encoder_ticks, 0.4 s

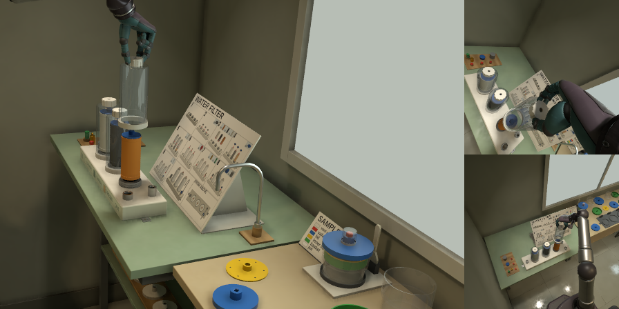R joints 0 24 -35 60 46 80 -59, 595 -107 414, 1 0 -100, 88 48 1, 34, tips 15 22 124, 23 70 125, 6 71 125, -10 42 56, -22 41 51. Torso joints 625. Base. Camera 90 -1597 744, 46 82 -35, 89 -46 8
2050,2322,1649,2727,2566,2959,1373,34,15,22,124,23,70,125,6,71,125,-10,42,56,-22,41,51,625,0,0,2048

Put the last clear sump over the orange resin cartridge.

2054,2318,1652,2739,2566,2963,1361,19,17,46,118,22,58,122,6,60,121,-11,42,57,-21,41,51,625,0,0,2048
